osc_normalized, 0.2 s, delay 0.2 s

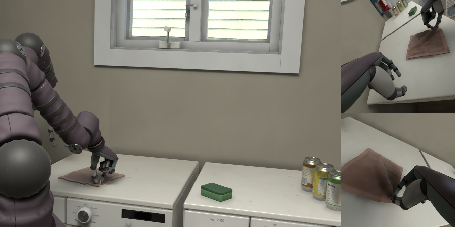R 445 298 22, -5 12 -99, 94 34 -1, 0, tips 16 32 139, 15 49 140, 7 37 66, -9 36 58, -23 36 52. L 409 619 94, 0 0 -100, -87 50 0, 16, tips 15 -19 139, 15 -65 140, 7 -35 80, -9 -32 70, -22 -32 63. Camera -119 -981 467, 56 82 -14, 83 -56 4

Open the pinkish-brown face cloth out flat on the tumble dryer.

[-0.020, -0.009, -0.002, 0.000, 0.000, 0.000, 0.94, -0.005, -0.125, 0.019, -0.013, 0.138, 0.031, -0.006, -0.013, 0.059, 0.000, -0.001, 0.049, -0.005, -0.008, 0.034, -0.020, -0.135, -0.027, -0.009, 0.012, 0.098, 0.72, 0.000, 0.000, 0.000, 0.000, 0.000, 0.000, 0.000, 0.000, 0.000, 0.000, 0.000, 0.000, 0.000, 0.000, 0.000]
